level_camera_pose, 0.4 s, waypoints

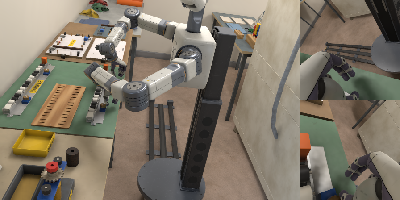R -110 787 1700, 0 100 0, 68 0 73, 29, tips 18 31 123, 24 75 126, 6 74 126, -10 40 66, -21 39 60. L -111 787 1360, -1 100 0, -67 -1 -74, 29, tips 14 -30 123, 23 -74 125, 6 -74 125, -10 -40 66, -21 -39 60. Base. Camera 813, 6 48 88, 99 -12 0
R473697675500600500568500573029t500500500i500500500m500500500r500500500l500500500 L472697590499600500433499426029t500500500i500500500m500500500r500500500l500500500 B500500500

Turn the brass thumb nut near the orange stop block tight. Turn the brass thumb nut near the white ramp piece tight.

R467697671500600500568500574042t492486501i500499500m500500499 L467697586500600500433500425041t505513502
